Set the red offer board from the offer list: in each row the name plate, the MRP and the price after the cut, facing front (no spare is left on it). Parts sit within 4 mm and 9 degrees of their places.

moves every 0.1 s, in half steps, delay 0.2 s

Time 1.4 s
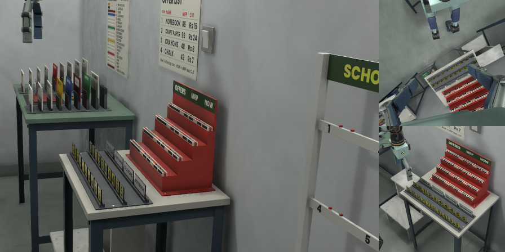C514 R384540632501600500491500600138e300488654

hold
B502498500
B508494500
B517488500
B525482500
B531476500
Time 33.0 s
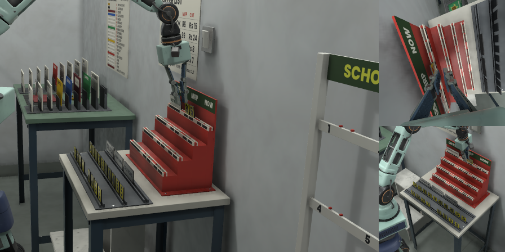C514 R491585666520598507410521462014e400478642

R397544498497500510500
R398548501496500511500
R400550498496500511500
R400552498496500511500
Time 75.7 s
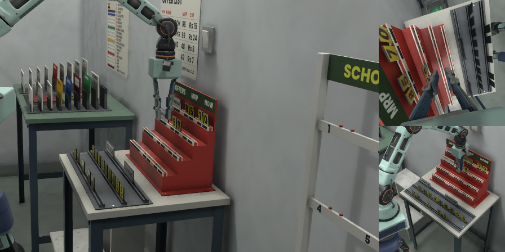C514 R477598660501600500407501462021e402481647

R405538489
R404542486
R405544485
R409544487e479488504
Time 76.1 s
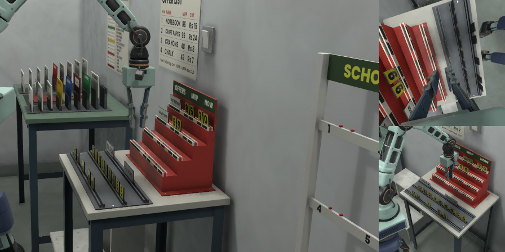C514 R457607657501600500407501462021e394475645

R408546488
R409550489
R413550487
R424548488
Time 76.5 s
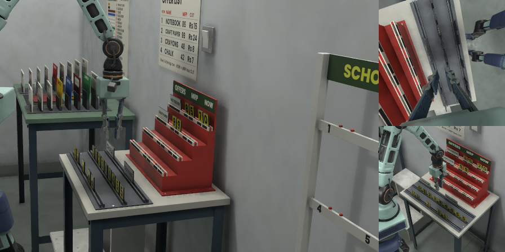C514 R436617654501600500407501462021e390473646

R434546490
R456538493
R477526496
R491514499
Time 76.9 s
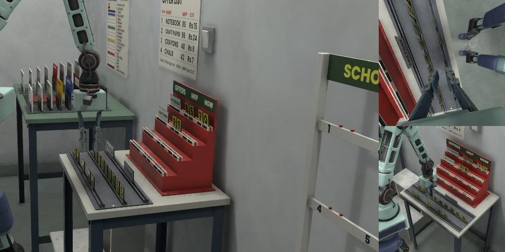C514 R421628651501600499407500462021e394475646

R497506501
R500502500
hold
hold
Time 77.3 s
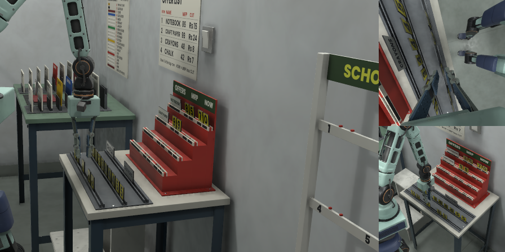C514 R419631651500600500407500462021e395476646

R499508502
R501518503
R502530501
R500534500
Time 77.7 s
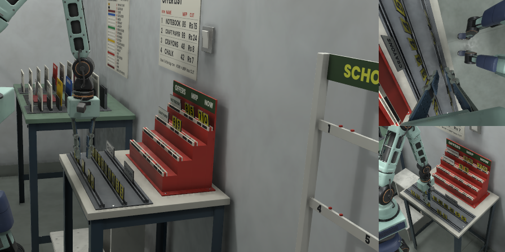C514 R419633651500600500407500462021e397478646

R500528500
R500516500
R500506500
hold
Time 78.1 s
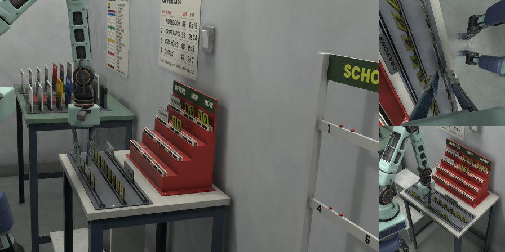C514 R419639651500600500407500462021e403482647

hold
R500500500500500500479
hold
hold
hold
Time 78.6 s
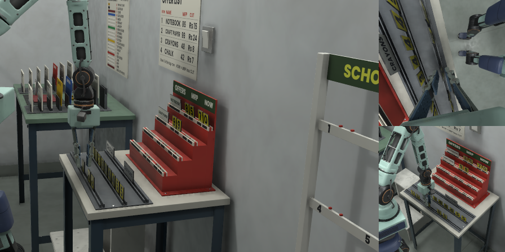C514 R419639651500600500407500462014e403482647

hold
hold
R500494500
R500482500
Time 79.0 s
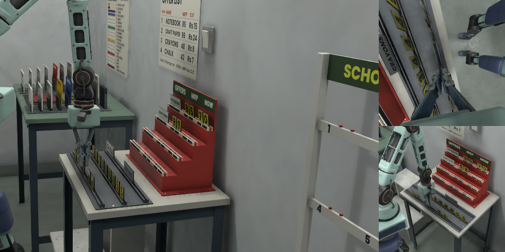C514 R419639651500600500407500462003e403482647

R508468498
R525456496
R549450496e465472496
R571446493e474480497
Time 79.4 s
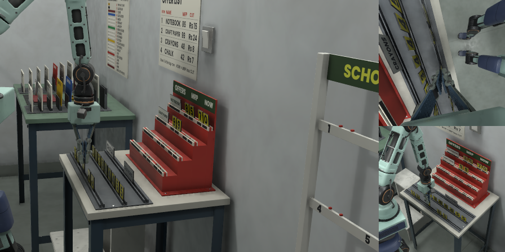C514 R420634651500600500407500462003e398478646

R588444491e486486492
R597446489e496494491
R597450489e507502492
R599452488e514506492
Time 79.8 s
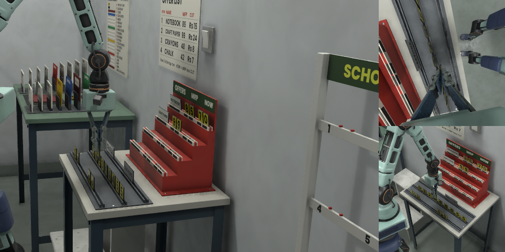C514 R436621650500600500407500462003e394475644

R601454489e523512492
R603456490e527518493
R603458493e531524495
R603460490e536528493
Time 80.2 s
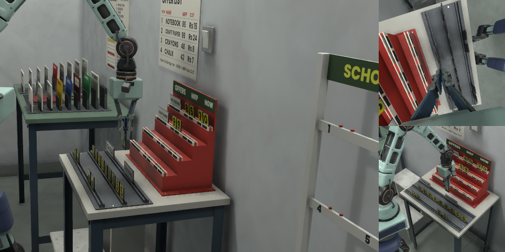C514 R458611648500600499407500462003e399477642

R604460491e542534494
R604464491
R603468493
R599474497
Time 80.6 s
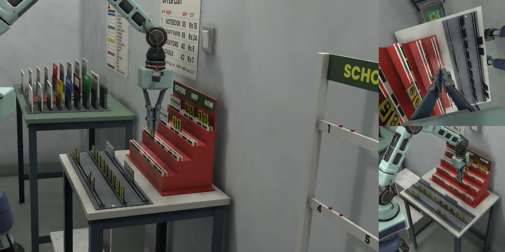C514 R481601646500600499407499462003e409485641

R582484499
R557494501
R533498503
R516500505
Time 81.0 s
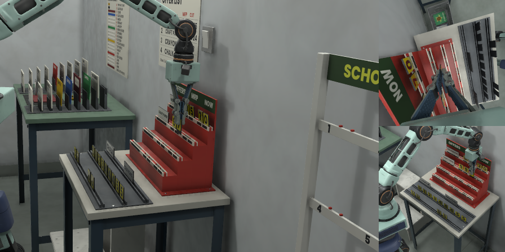C514 R499597646499600499407499462003e419496639

R505502503
R502502501
hold
hold
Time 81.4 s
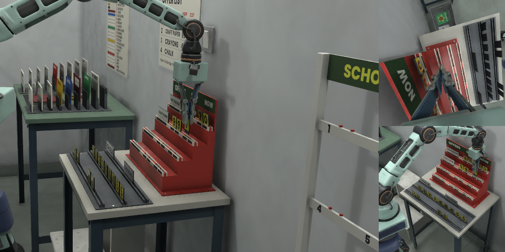C514 R503597646500600499407500462003e420498639

R500506500
R500514500501500498500
R500520500
R502518501
R500516500
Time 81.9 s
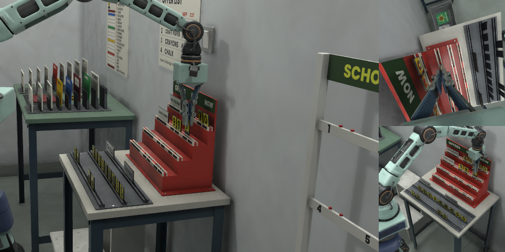C514 R503599646501600500407501462003e420499639

R500512500500500500510
R500508500500500500506
hold
hold
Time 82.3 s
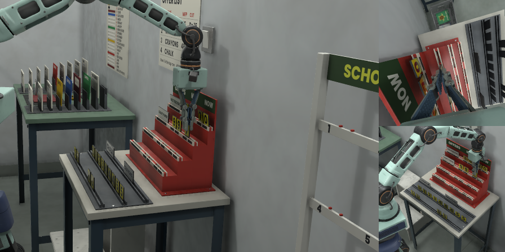C514 R503602646501600500408501462006e421500639

R500498500
R500486500
R498474499
R496464495
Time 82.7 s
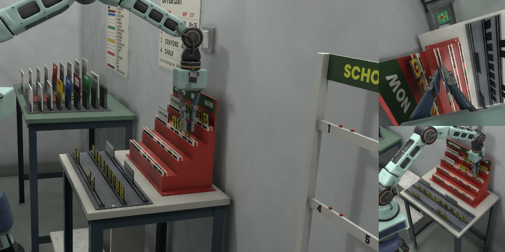C514 R503602646501600500407501462012e421499639

R492464491e486480504
R478480478e481472501
R463498465500500500509
R448516447
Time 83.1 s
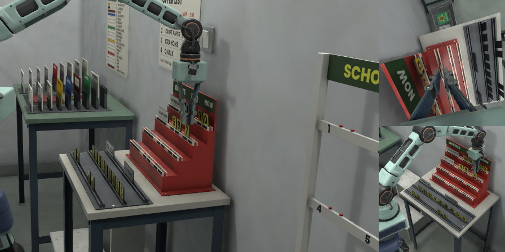C514 R501595645501600500407501462012e417494639

R439528437
R434538434499500502500
R433542432
R435546433
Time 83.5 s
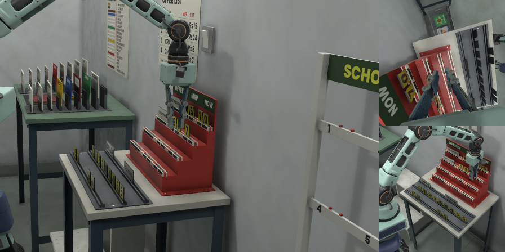C514 R490599633502600500407501462021e412486634

R435548433
R436548435
R436550435
R436556435e504502472
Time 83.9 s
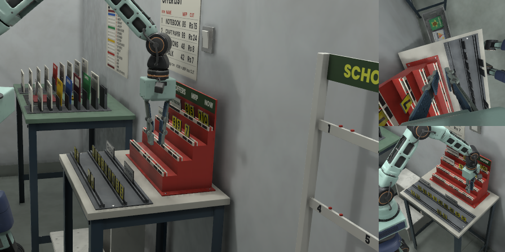C514 R476610617501600500407501462021e410482627

R439558437e510508471
R448554447e513512466
R457550454
R470542471
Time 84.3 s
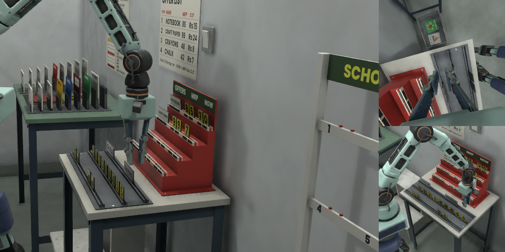C514 R463622603501600499407501462021e412483619

R484528484
R492516493
hold
R500502500
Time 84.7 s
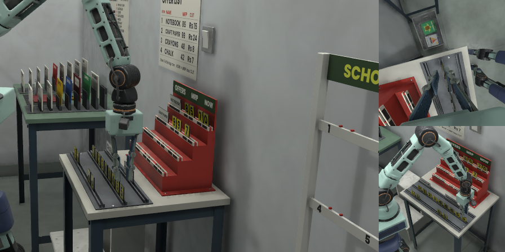C514 R458630597501600499407501462021e414486615

hold
hold
hold
R502508501
R502518501
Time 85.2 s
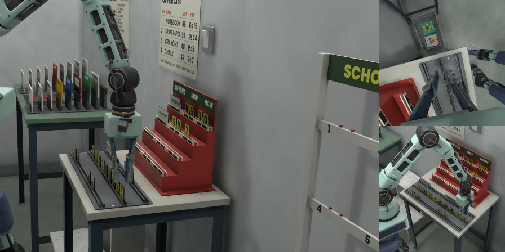C514 R458631597501600499407501462021e414486615

R502530501
R500534500
R500528500
R499518502
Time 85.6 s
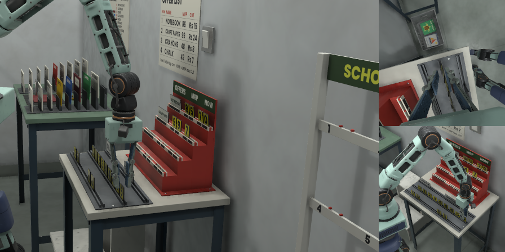C514 R458636597501600499407500462021e418490614

hold
hold
R500500500500500500479
hold
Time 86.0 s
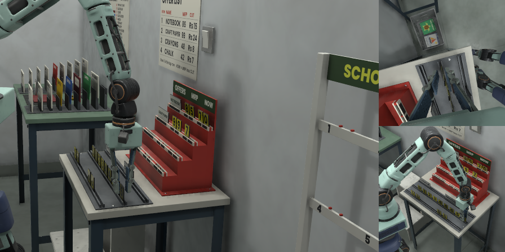C514 R458638598501600499407501462021e419491614

hold
hold
hold
hold
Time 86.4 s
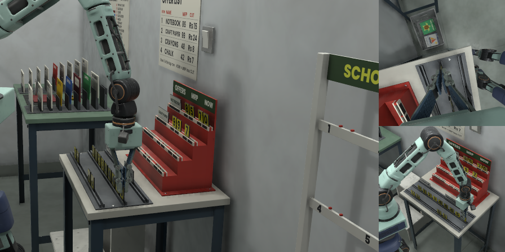C514 R458639598501600499407500462003e419491614

R500498500
R498488499
R500476500
R510462506
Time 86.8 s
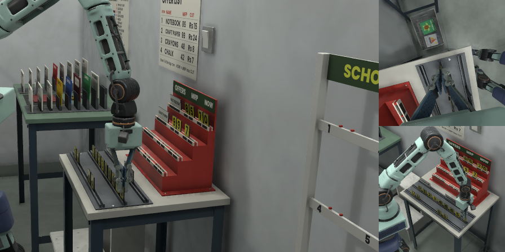C514 R458638598501600499407500462003e418490614

R522450517
R539440532
R552436542e485484547
R563436548
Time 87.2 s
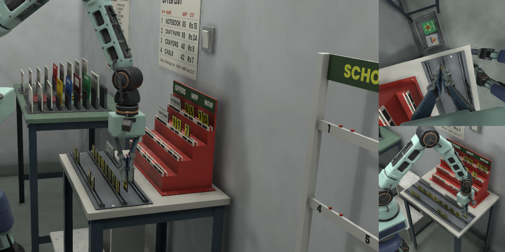C514 R462627601501600499407501462003e414485618

R566440550
R568444551
R570446554
R572450555
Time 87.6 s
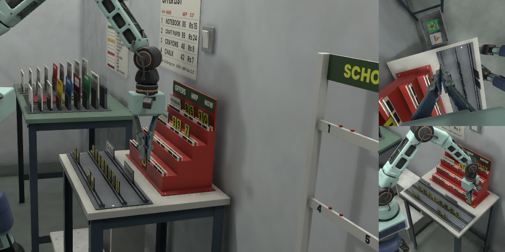C514 R476613613501600499407500462003e412484626

R575450555
R575454555
R575458555
R572466551
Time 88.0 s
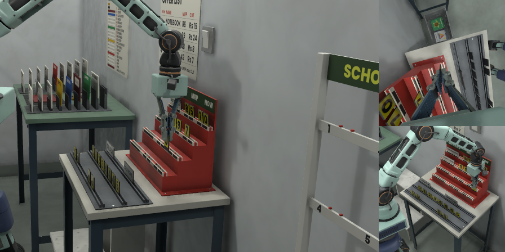C514 R492602625500600499407500462003e415489631

R563476543e527544518
R548488530
R533498519
R518502508
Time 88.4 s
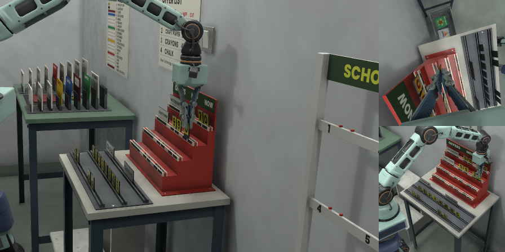C514 R504596635500600499407500462003e421498635

R507502504
R502502501
hold
hold
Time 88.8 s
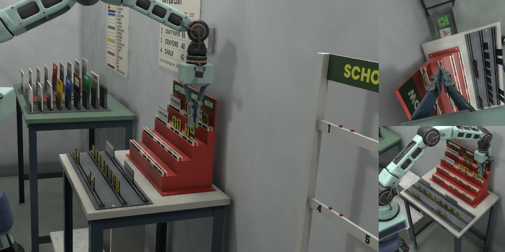C514 R507597636501600499407500462003e423501635

hold
R500506500
R500514500
R500520500
R500518500499500497500
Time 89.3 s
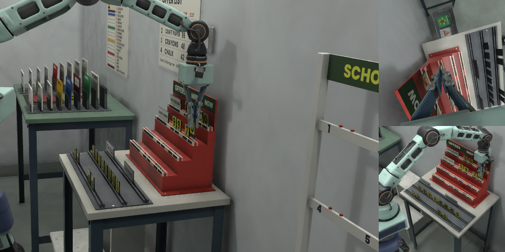C514 R507598636501600499407500462003e423501635

R500516500
R500512500500500500510
R500508500500500500506
R500502500500500500500
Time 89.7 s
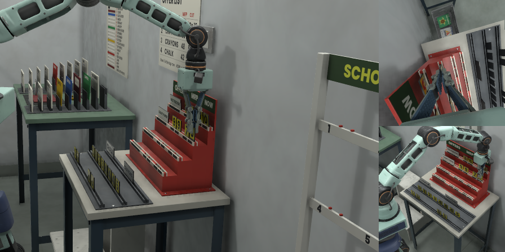C514 R507602636502600499407501462003e423502635

hold
R500498500
R500488500
R500474500
